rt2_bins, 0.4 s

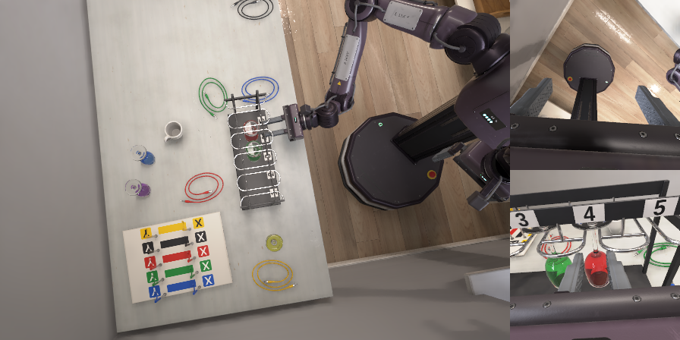R 543 -466 132, 82 -53 -21, -55 -84 0, 29. L 375 -30 475, 0 0 -100, 0 -100 0, 110. Base. Camera 778 -264 1220, -11 -11 -99, -73 68 0

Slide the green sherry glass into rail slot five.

0 100 146 128 128 128 170 189 128 128 128 128 128 128 0 128 128 128
